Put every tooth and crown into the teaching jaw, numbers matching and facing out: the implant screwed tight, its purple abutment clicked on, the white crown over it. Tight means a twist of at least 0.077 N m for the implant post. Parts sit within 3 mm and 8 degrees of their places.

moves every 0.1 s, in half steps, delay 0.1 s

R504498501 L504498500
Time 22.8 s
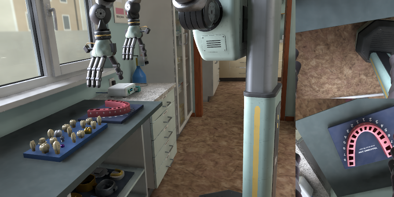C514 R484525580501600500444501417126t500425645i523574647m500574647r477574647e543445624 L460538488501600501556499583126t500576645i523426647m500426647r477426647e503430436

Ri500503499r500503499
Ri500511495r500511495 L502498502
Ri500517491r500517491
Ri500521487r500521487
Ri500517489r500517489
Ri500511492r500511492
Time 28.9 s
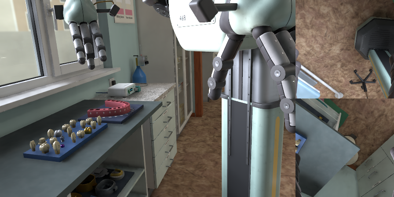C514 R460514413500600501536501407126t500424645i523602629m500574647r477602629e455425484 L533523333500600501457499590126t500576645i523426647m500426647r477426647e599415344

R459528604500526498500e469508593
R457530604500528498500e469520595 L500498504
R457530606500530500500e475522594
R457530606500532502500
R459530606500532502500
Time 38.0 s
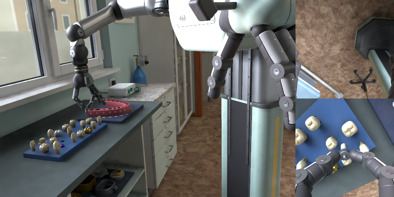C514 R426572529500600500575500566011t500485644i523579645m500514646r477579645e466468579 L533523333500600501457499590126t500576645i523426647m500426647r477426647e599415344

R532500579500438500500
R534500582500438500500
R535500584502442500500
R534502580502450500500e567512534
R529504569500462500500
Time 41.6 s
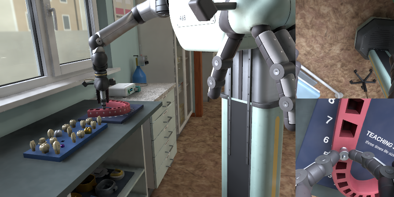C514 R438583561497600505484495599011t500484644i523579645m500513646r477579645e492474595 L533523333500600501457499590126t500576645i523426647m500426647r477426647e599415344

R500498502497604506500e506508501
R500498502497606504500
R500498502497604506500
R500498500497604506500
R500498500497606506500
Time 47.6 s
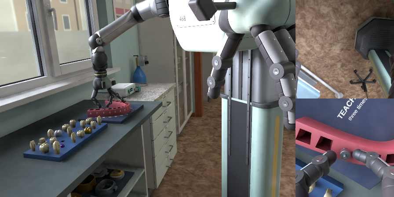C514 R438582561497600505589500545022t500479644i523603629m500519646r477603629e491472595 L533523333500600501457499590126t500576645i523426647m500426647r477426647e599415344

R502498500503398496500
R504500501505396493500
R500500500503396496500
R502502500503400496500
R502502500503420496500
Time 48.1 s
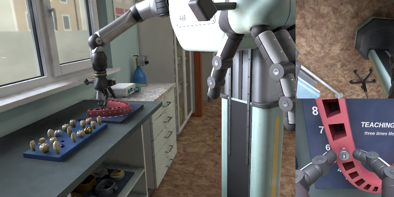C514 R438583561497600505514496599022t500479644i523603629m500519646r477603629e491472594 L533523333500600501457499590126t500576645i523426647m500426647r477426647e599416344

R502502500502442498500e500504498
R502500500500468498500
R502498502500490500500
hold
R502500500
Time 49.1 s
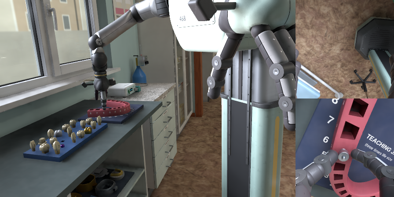C514 R438583561497600505471495596016t500482645i523603629m500516647r477603629e491472594 L533523333500600501457499590126t500576645i523426647m500426647r477426647e599416344

R502498502500508502500t500505498i500496504m500492497r500495504
R502498502500508502500t500508497i500494505m500489495r500494505
R502498500498512500500i500494505m500490496r500494505
R502498500498520500500t500510497i500494505m500489496r500494505
R502498500498538502500i500494505r500494505
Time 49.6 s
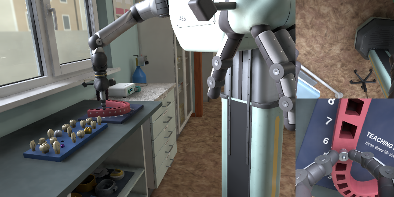C514 R438583561497600504481495598011t500483645i523597634m500512646r477597634e491472594 L533523333500600501457499590126t500576645i523426647m500426647r477426647e599416344

R502498500499558504500i500493505r500493505
R502498502499578504500r500493504
R502498502497594504500
R500498500497602504500i500496502r500495503e502508500 Le498500498
R500498500497606506500i500495503r500493504
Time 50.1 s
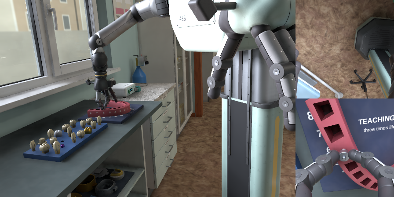C514 R438583561497600505547497588011t500484645i523589640m500512646r477587640e491472594 L533523333500600501457499590126t500576645i523426647m500426647r477426647e599416344

R500498500497606506500
R502498500497606506500t500508497i500495503m500488495r500496502
R500498500497604506500
R500498500497606506500i500498501r500498501
R500498500497604506500
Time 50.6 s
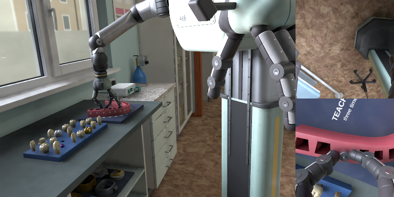C514 R438583561497600505600502509011t500485645i523583644m500513646r477581644e491473595 L533523333500600501457499590126t500576645i523426647m500426647r477426647e599416344

R500498498497602506500e502506498
R498498498497604506500
R498498500495606507500
R498498500495604507500
R498498498497604506500
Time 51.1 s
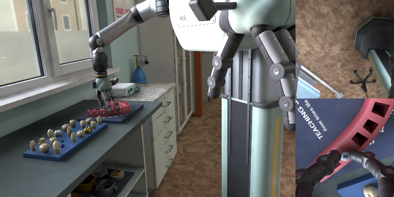C514 R439583561497600505563505423011t500486645i523582644m500514646r477580645e491473595 L533523333500600501457499590126t500576645i523426647m500426647r477426647e599416344

R496500499497606506500
R496498500497606506500e502504500
R496498500497604506500
R496498502497606506500
R496498502497606506500
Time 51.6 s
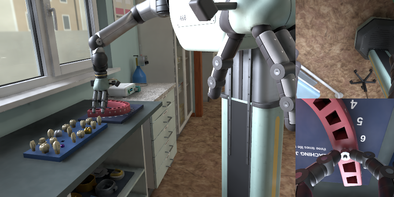C514 R439583561498600505471504404011t500486645i523582644m500514646r477580645e491474595 L533523333500600501457499590126t500576645i523426647m500426647r477426647e599415344

R496498502497604506500
R496498502497604506500e504508500
R497498504497606506500
R497498504497608506500
R499500504497604506500
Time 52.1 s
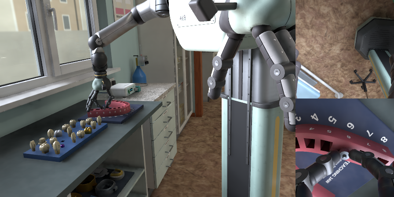C514 R438583560498600505404499471011t500485645i523582644m500513646r477580645e492474595 L533523333500600501457499590126t500576645i523426647m500426647r477426647e599416344

R500498504497604506500
R500498504497602506500
R500498504499584504500
R500498504499562504500e502504500
R502500504498534502500
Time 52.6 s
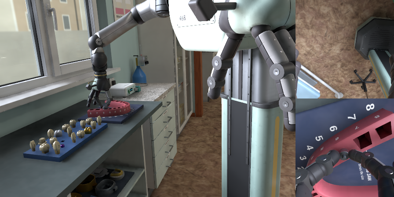C514 R438583560498600505416495554011t500484645i523582644m500512646r477580645e491474595 L533523333500600501457499590126t500576645i523426647m500426647r477426647e599416344

R502498504
hold
hold
R502498504502494500500t500506498i500499500m500492497
R502496504502484500500t500502499m500497499
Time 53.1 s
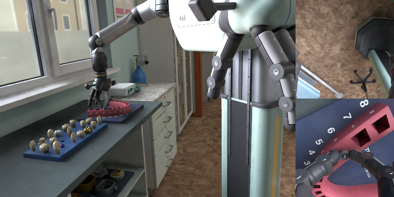C514 R438583561497600504422495562011t500484645i523582644m500512646r477580645e492475595 L533523333500600501457499590126t500576645i523426647m500426647r477426647e599416344

R502496504502464498500t500499500i500501500m500501500
R502494504502442498500i500501500
R502494502503418496500m500501500
R502496500503402496500t500499500m500502500e500504498
R502498500503394494500t500497500m500504500
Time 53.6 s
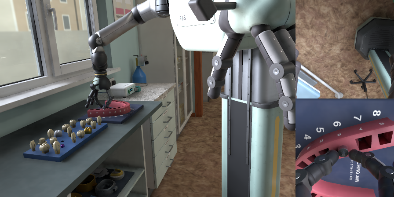C514 R438582561497600505401497516013t500482645i523582644m500513646r477580645e492474595 L533523334500600501457499590126t500576645i523426647m500426647r477426647e599416344

R502498500503394494500t500496500i500502499m500505500r500503499
R502500500503392496500i500510494r500513493
R502500500503392496500i500514490m500503500r500513492
R502498500503392496500t500500499i500512491r500510493
R502498500503394494500i500511491r500510492e498500498
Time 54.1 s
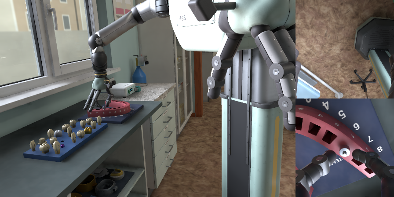C514 R438582561497600505434502425022t500478645i523592638m500519646r477591639e492474595 L533523333500600501457499590126t500576645i523426647m500426647r477426647e599416344

R502498500503394494500i500508494r500512490
R502498500503392496500i500506496
R502498502503394496500r500507494
R502498502503394496500e500502498
R502498500503394496500i500501499r500503498
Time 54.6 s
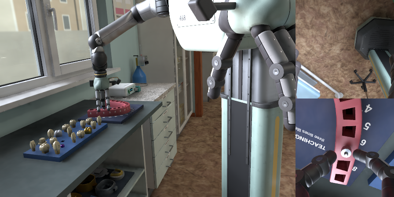C514 R438582561498600505527505404022t500479644i523602630m500519646r477598633e492473595 L533523333500600501457499590126t500576645i523426647m500426647r477426647e599415344

R502498500503392496500r500504496
R502498500505392495500
R502500500505392495500
R502498500503392494500e500504498
R502498500503392494500
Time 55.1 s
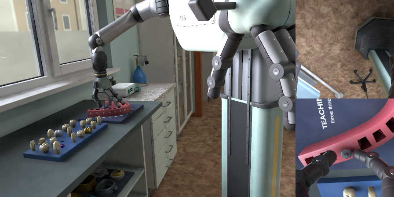C514 R438582561497600505596504471022t500479644i523601630m500519646r477602629e491472595 L533523333500600501457499590126t500576645i523426647m500426647r477426647e599416344

R502498500503394496500
R502498500503392496500
R502498500503394496500
R502500500503394496500
R502498500503394496500e500504500 Le498500498
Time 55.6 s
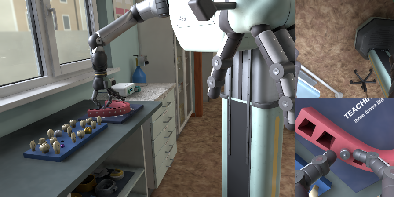C514 R438582561497600505576499565022t500479644i523601630m500519646r477603629e491472595 L533523333500600501457499590126t500576645i523426647m500426647r477426647e599416344

R502498500503394494500
R500500500503392494500
R502504500503396496500
R502502500504416498500
R502502500502440498500
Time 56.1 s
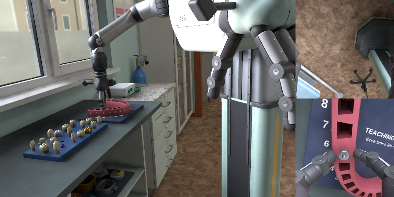C514 R438583561497600505489495599022t500479644i523601630m500519646r477603629e491472594 L533523333500600501457499590126t500576645i523426647m500426647r477426647e599416344

R502502502502468498500
R502500502
hold
hold
R502498500498504500500t500502500m500497500
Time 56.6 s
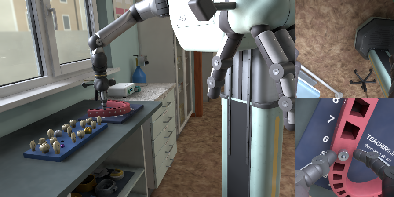C514 R438584561497600505468494595022t500479644i523601630m500519646r477603629e490472594 L533523333500600501457499590126t500576645i523426647m500426647r477426647e599416344

R502498500498506500500t500504500m500496500
R502498500500508500500m500496500
R502498500500508502500t500504500m500496500
R502498500500508502500t500499500m500499500
R502498502500508500500t500502499i500500499m500495498r500498502
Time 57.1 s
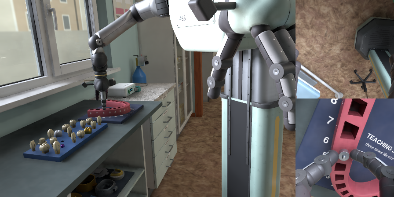C514 R438583561497600505474495596015t500482645i523601630m500515646r477603629e490472594 L533523333500600501457499590126t500576645i523426647m500426647r477426647e599416344

R502498500500512500500t500506498i500497503m500491497r500495504
R502498500500520502500i500493505m500491497r500494505
R502498500498538502500t500507498i500493505m500492497r500494505
R502498500496558502500t500507498i500494505m500491497r500494505e504506500
R502498500497578504500i500493504r500493505
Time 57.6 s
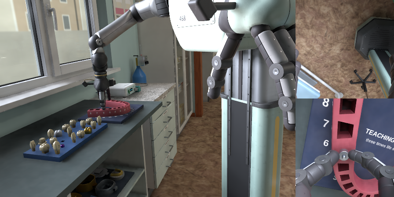C514 R438583561497600505498495600011t500483644i523593636m500512646r477596634e490472594 L533523333500600501457499590126t500576645i523426647m500426647r477426647e599416344

R500498500497596506500t500507498i500493504m500489496r500493504
R500498500497602506500i500493504r500493504
R500498500497604504500t500508497i500493504r500493504
R500498500497606504500i500493504r500494504
R500500500497606506500m500488495r500494503e500506500 Le498500498
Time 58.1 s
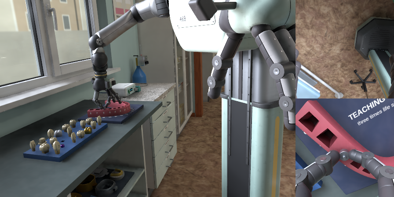C514 R438583561498600505577499563011t500484644i523583643m500513646r477586641e491472594 L533523333500600501457499590126t500576645i523426647m500426647r477426647e599416344

R500500498497604506500i500496502r500494503
R500498498497602506500t500506498r500494503
R500498498497604504500
R500500498497604504500
R498500498497604506500
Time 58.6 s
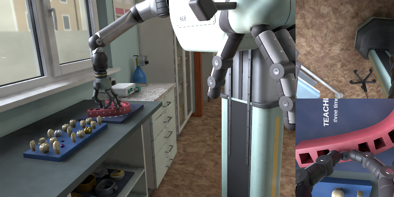C514 R439583561498600505596503471010t500485644i523579645m500513646r477578645e491473594 L533523334500600501457499590126t500576645i523426647m500426647r477426647e599416344

R498498498497604506500e504506500
R498498498497606506500
R496498500497604506500
R496500500497604506500i500499500
R496500500497604506500
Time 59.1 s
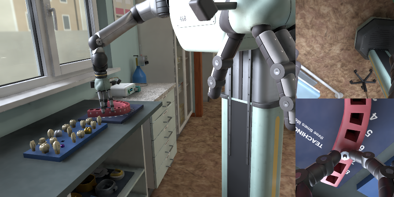C514 R439583561498600505529505404010t500486644i523579645m500513646r477578645e491473594 L533523333500600501457499590126t500576645i523426647m500426647r477426647e599416344

R496498502497604506500
R496498502497606506500m500487495e504506500
R496500502497608506500
R497500504497606506500
R499500504497606506500
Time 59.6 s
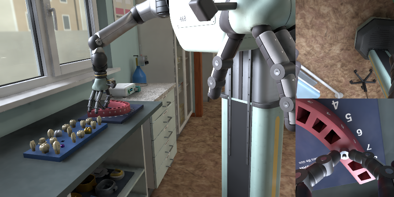C514 R438583560498600505437502423010t500485644i523578645m500513646r477578645e491474594 L533523333500600501457499590126t500576645i523426647m500426647r477426647e599416344

R499500504497606506500
R500500504497604506500
R500500504497606506500e504506500
R500500504499606506500t500503499i500503498m500494497r500503498
R502500504499600504500i500506497r500506497
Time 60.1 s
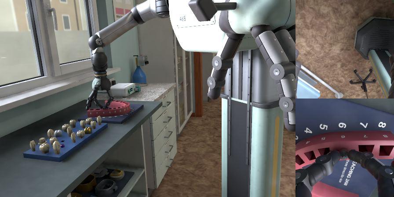C514 R438583560497600504401497511009t500484644i523578645m500511646r477578645e492474595 L533523333500600501457499590126t500576645i523426647m500426647r477426647e599416344

R502500504497582504500t500504499i500508496m500495498r500508496
R502502502496558502500
R502500502498532502500i500505497m500496499r500505497
R502500502
hold
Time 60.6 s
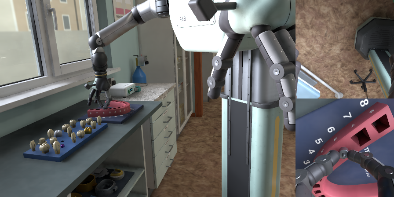C514 R438583561497600504422495562009t500484645i523586641m500511645r477586641e492474595 L533523333500600501457499590126t500576645i523426647m500426647r477426647e599416344

Ri500502499r500502499
Rt500504499i500501500m500497499r500501500
R502500502502494500500t500501500i500500501m500499500r500500501
R502498502502486498500t500499500i500499501m500501500r500499501
R502498502502466498500e502506498
R502496500502446498500t500499500i500499500m500501500r500499500
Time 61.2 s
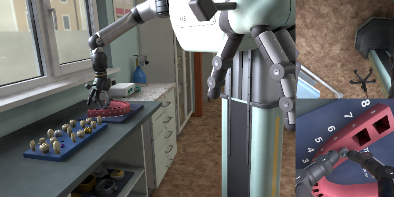C514 R438583561498600505417495556011t500483645i523588640m500511645r477588640e492474595 L533523333500600501457499590126t500576645i523426647m500426647r477426647e599416344

R502496500501424496500t500499500m500501500
R502498502503408494500t500497500m500503500
R500496500503400496500i500505497m500505501r500505497
R500496498503400496500i500508494m500505501r500508494
R502498500503400496500i500511493m500504501r500511492e502502500
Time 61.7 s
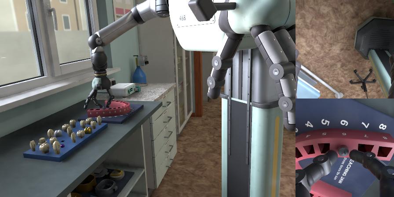C514 R438582561497600505402498481017t500480645i523589639m500515645r477589639e492474595 L533523333500600501457499590126t500576645i523426647m500426647r477426647e599416344

R502498500503398494500t500499500i500509493m500503501r500510493
R502498500503398494500i500507495r500508495
R502500500503398494500i500503497r500504497
R502500500501398496500i500504496m500501500
R502498500503398496500m500501500r500501499
